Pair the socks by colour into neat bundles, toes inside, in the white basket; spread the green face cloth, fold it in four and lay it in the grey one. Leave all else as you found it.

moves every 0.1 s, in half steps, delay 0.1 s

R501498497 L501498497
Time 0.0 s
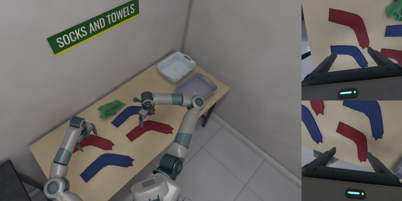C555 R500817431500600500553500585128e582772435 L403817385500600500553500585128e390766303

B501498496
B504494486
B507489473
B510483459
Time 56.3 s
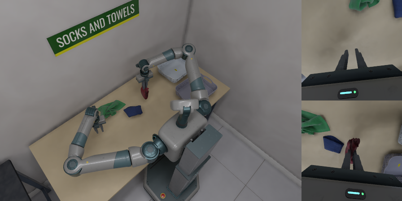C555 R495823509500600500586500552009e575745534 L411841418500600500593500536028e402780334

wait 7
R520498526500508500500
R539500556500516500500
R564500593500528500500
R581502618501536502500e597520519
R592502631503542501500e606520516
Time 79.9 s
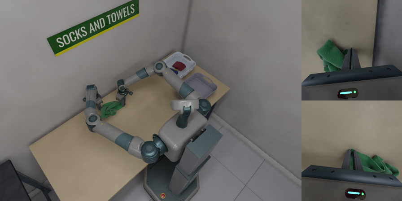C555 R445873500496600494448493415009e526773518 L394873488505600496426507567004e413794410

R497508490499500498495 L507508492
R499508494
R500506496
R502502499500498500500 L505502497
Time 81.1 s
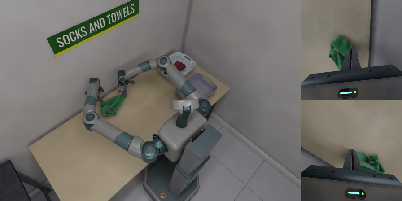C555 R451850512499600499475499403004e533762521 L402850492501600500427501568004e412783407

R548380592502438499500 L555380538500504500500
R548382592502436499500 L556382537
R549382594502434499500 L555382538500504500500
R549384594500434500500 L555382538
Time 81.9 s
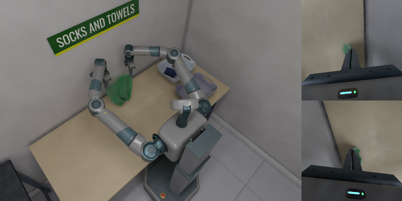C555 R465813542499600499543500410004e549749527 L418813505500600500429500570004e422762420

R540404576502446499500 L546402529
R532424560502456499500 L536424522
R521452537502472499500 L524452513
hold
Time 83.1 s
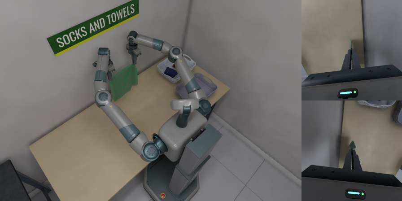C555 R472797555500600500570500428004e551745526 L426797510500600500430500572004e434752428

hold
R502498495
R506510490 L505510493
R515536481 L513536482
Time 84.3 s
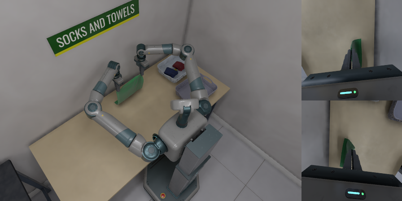C555 R490815536499600501570502429004e577747536 L444815491498600501430498572004e417760411

R576606419504500504500e567534522 L576608419504500504500
R575618422505500506500e560540521 L574618420504500504500
R573620423504498507500e553546521 L573620423506500504500
R573620423504498507500 L573620423506500504500
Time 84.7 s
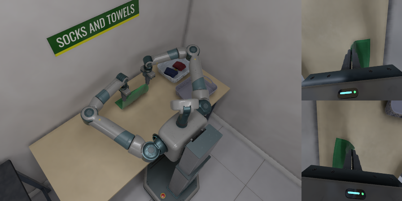C555 R501831525497600504570505429004e585751538 L454831481495600504430494571004e413764406

R571614424505500506500 L571614424507500505500
R570606425504500504500 L569608427507502505500
R567596428504500504500 L567598428508502507500
R564586432 L563588433508500507500
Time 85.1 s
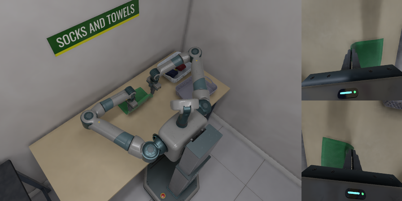C555 R512849514493600507570510429004e591758541 L465849469492599508431489571004e411774404

R562578436e510546511 L562578436508500507500
R561572438e507542510 L561574438507500505500
R557568440501500502500e502542508 L557568440507500505500
R551562445 L551562445505500506500
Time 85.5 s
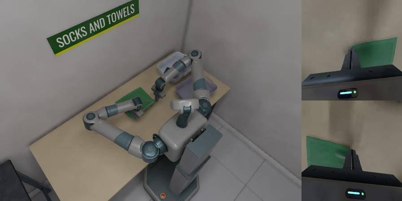C555 R521862504492599508570511429004e593766543 L475862459488598512431483571004e411782407

R542546454501500502524 L542548454504500504524
R530526467 L530526467
R523504475496500497500 L522506473
R524490472491500491500 L524490472498500501500
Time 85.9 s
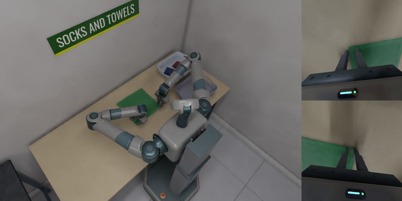C555 R528869498491599508569512429028e594772544 L481869453485598515432479570028e414790411

R526470471487500487500 L526472471492500497500
R523446475487500487500e507458492 L523446475487500491500e502456499
R516428483490500489500e513446491 L514428484483500484500
R505424493e513446489 L505424493484500481500
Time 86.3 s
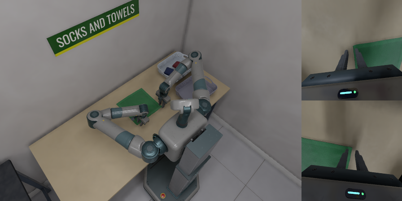C555 R532862494498600502570503428028e595767543 L485863449489599510431485571028e414785413

R499438498e509458491 L500438500487500484500
R496462500500500500500 L498460501
hold
hold
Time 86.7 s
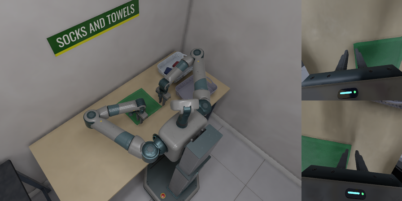C555 R532855494499600501570501428028e597762542 L485855449495600504430494572028e413780409

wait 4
L499500498
L498502496
hold
hold
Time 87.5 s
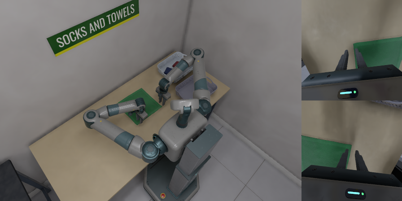C555 R532855494498600501570502428028e597761542 L485855449496600504430494572028e412780409

hold
hold
R487518504504504503506 L483520515500504500506
R473542509507510505500 L471542530499508498500
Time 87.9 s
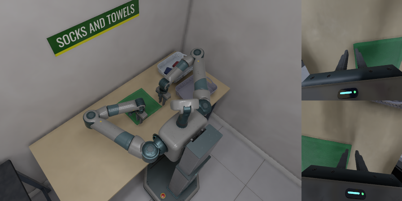C555 R531855494498600501570502428028e597762542 L484856449496600504431494572034e412780408

R473574509 L471574530499508498500
R482592504505506502500 L480592519502506499500
R493588499e466560508 L492588506
R499570498e476546505 L498570501
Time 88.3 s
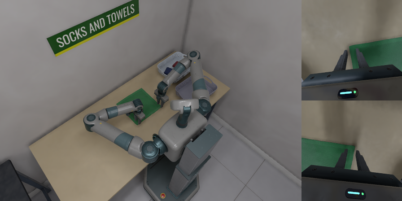C555 R528866495497600504567505426034e592768543 L480867453497600503433495574034e411787407

R497542499 L498542501
R496522504501500502490 L496522504500500500489
R493508508 L493508508500500500500
R491504509500500500480 L491506509500500500487
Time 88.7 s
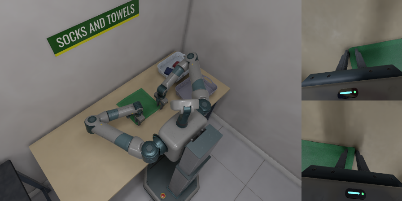C555 R527873496496600505567506426024e589773544 L480873454496600504434494575023e411793407

R490504512 L489506510
R489506510500500500493 L489508510500500500493
R489506510500500500493 L489508510500500500493
R493506508 L491508509
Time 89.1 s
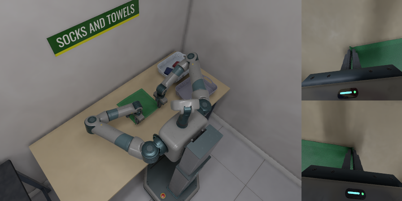C555 R526873497496600505567506426008e589773544 L479873455496600505434494575006e411793406

hold
R497506504
hold
R499500503 L496502502
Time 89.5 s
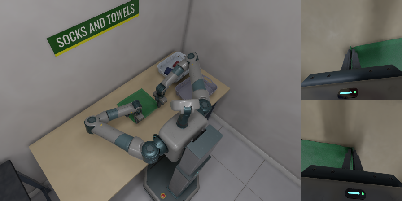C555 R525873498496600505567506426008e589773544 L478873456496600505434494575005e411793406

R493478508496500497500 L490480507496500497500
R484450517495500494500 L482452518493500495500
R467416532491500491500 L470418533491500491500e496442496
R454392547490500489495e498456492 L457394548488500490500e498428496
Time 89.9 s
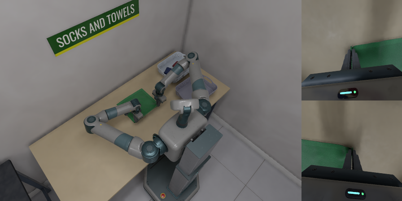C555 R523869500498600503567503426005e589772543 L476870458498600502434497575005e411792406

R439388562488502490500e487436487 L441388565488500490500
R428396574488502490500 L428396579488500490500
R414414588486502489500 L416414591487500488500
R409440595484500486500 L411440598484500486500
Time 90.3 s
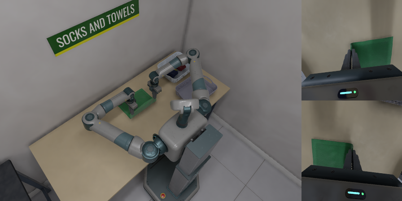C555 R514853510504600497566495425003e588763542 L467853469503600496434505575004e411781406

R406482598480500483500 L407482600482500482500
R408520598478500482500 L409520599479500481500
R416552591479500481500e374566485 L413552590479500481500
R423568583480500483500e373576479 L423570583479502481500
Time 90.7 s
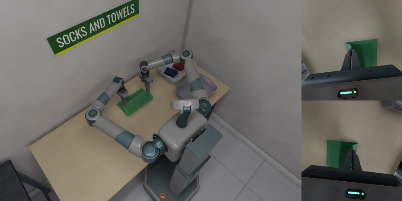C555 R497851528515597483564478427003e571766540 L450851487515597483435522573004e417782416

R435574571483500484500e376576471 L433576572481502485500
R444574562487500487500 L441576561485500487500
R454568552490500489500 L451570549489500492500
R462560544493500490525 L460560540492500493524
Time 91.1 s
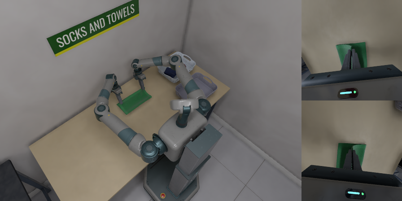C555 R488861538522594475562467429003e557775537 L441861497523594475438534571004e425789427

R473542531 L471540528
R481520521498500496500 L480518519
R481486521502504499500 L479486515503500505500
R479456524504508500500 L471456514508500507500
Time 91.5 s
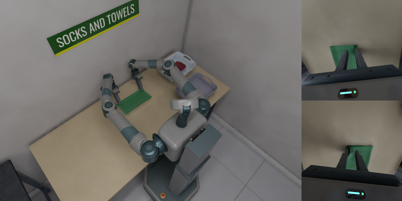C555 R484867543525592471561462430028e545783532 L436868502526592472439538570028e435795437

R485448519511522499500 L465444493512500510500
R497458508515538499500 L460448460512500510500
R509472496519552497503 L460458428512500510500
R520480486523568497500 L455460402512500510500
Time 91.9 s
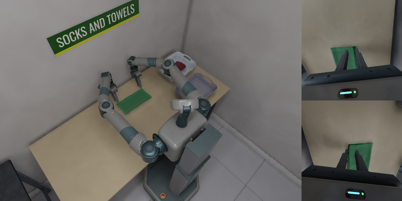C555 R481861546522594473551466421029e543781531 L431860501521595477438531572028e431790434

R527484478526582498500 L452462378512500510500
R531486473527592500500 L449462362512500510500
R534488470523598502500e589450527 L448462352513500512500
R536488469520602504500e584446521 L446462348513500512500
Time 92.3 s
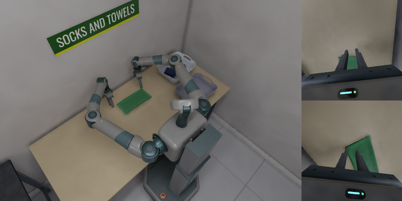C555 R486858543511597481505480402031e560771537 L422854480514598484436521574028e410783405

R537488470518604504503e581448515 L445462346513500512500
R537488470514604506500e580452512 L445462346512500510500e451476326
R535490471511602508500 L445462346513500512500e463478324
R531492473507592510500 L446462348513498512500e476480327
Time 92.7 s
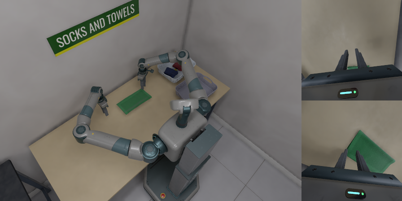C555 R491857539500599486458488410034e570764539 L414849459508599491435512575028e402780384

R527492478504576509500 L447464350513498512500
R519494484503552505500 L453468367509500509500
L461472390508500507500
L474482426
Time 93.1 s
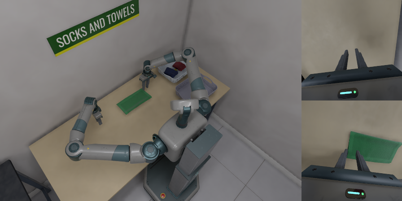C555 R494856536491599492426488433034e580758540 L405843434502600499434502575028e400778350

L486490458502500504500
hold
hold
hold
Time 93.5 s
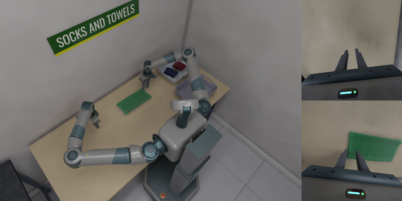C555 R494856536491599492425488435034e580758540 L403842429500600500434500575028e400778344

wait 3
R503498501 L504496500
L505496502
hold
hold
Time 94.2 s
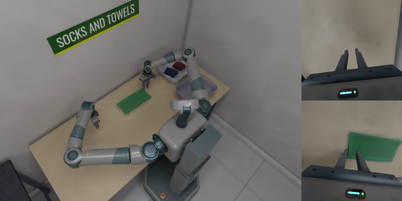C555 R494856536491599492425488434034e580758540 L403842429500600500434500575028e400778344

hold
R504528496497500504500
R505556493496500506500
R507578492
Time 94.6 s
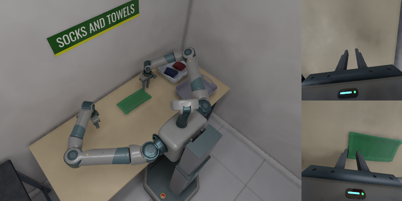C555 R494857536491599491426487435034e580758540 L403841430500600500434500575028e400778345

R506580495496500506500
R504568496
R503554496
R500534496
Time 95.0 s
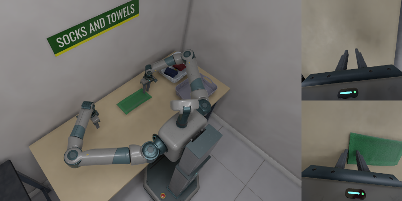C555 R495869535488599489426484435034e581766542 L403841430500600500434500575028e400778345

R497518495500500500495
R497508495
R496506493500500500493
R494508492
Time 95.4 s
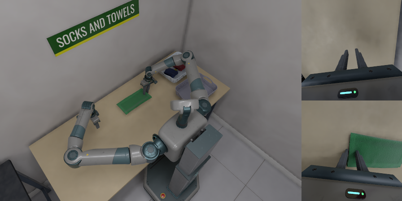C555 R495873534487599489426483435023e580768542 L403841429500600500434500575028e400778345

R494506492500500500494 L500498500
R493506490
R496506491500500500494
R496508491
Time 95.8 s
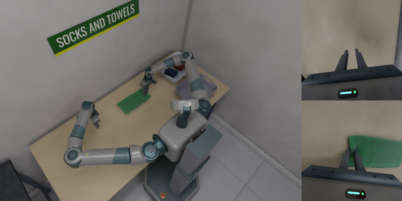C555 R494873534487599489426483435018e579768542 L403841430500600500434500575028e400778345

R496508493500500500493
R496508491500500500493
R496510493e480500496
R496510493e480500496
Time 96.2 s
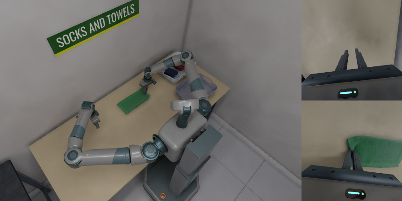C555 R493872533487599489426483435007e578768542 L403841429500600500434500575028e400778345

Re483502497
hold
R502504495501500497500
R495480489506500490500
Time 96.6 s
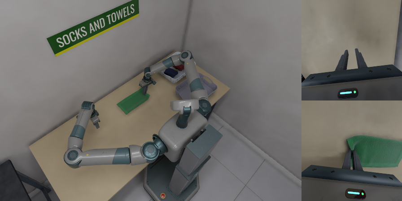C555 R492872532487599489426483435007e577767541 L403841429500600500434500575028e400778345

R483450479513500482500
R462418463520500477500
R443392448523500475500
R426386432521500476500
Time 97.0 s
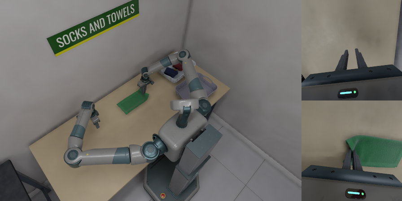C555 R489867530494600494425492434006e570761539 L403841430500600499434501575028e400778345

R411394421519500479500
R401414413517502480500
R393440406517502480500e341468396
R389482403520502477500
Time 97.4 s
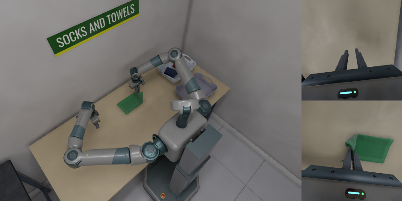C555 R476851519506600505425508435006e550749527 L403841429500600500434500575028e400778345

R391520403521500476500
R399554410521500476500
R408566419521500479500e352594379
R419568429519500484500e380612399
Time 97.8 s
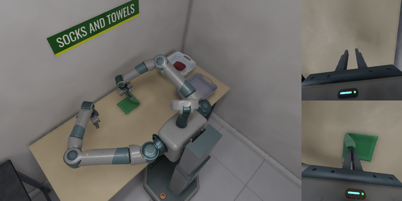C555 R457852502521596517427527437006e517755504 L403841429500600500434500575028e400777345

R431564438516500487500e406622415
R443556448511500490500e426610423
R454548458509500491522e439598428
R466530468e457566441
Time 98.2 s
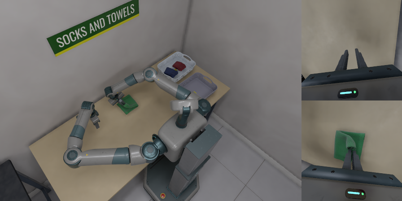C555 R446861494528593524429537440006e506768494 L403841429500600500434500575028e400777345

R477508476e476538461
R481476480496500509500
R486448485487500518500
R513436507477500530500
